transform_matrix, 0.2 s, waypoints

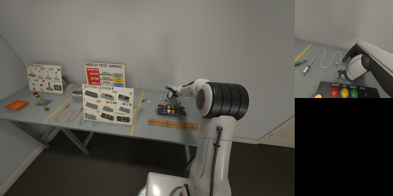R 780 85 938, 16 37 -91, 97 -22 8, 23, tips 21 35 177, 21 98 178, 9 62 105, -14 57 94, -31 56 84. Base. Head 8 41. Camera 25 168 1578, 75 11 -66, 14 -99 0
matrix: 0.169 0.972 0.161 0.780 0.902 -0.219 0.373 0.085 0.397 0.082 -0.914 0.938; gripper: 0.023; thumb: 0.021 0.035 0.177; index: 0.021 0.098 0.178; middle: 0.009 0.062 0.105; ring: -0.014 0.057 0.094; little: -0.031 0.056 0.084
base: 0.000 0.000 0.000
head: 0.141 0.715

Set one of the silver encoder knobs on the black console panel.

matrix: 0.078 0.991 0.111 0.820 0.923 -0.113 0.369 0.091 0.378 0.074 -0.923 0.928; gripper: 0.024; thumb: 0.022 0.036 0.177; little: -0.030 0.056 0.084
head: 0.139 0.715
